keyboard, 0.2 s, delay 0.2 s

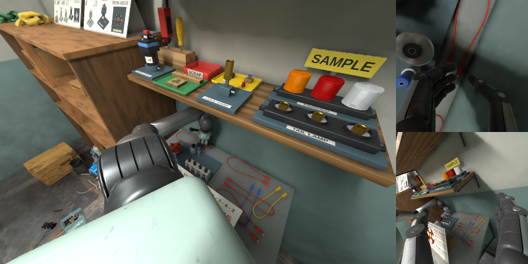R 417 237 -106, 3 7 100, 94 34 -5, 126, tips 0 -75 145, 23 74 147, 0 74 147, -23 74 147. L 40 693 673, -1 92 40, 27 -38 88, 23, tips 0 22 145, 23 -19 147, 0 -19 147, -23 -20 147. Base. Head 61 43. Camera 792, 0 68 73, 100 0 0

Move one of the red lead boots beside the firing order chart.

L> d4 f17 s4 k6 q3 j1
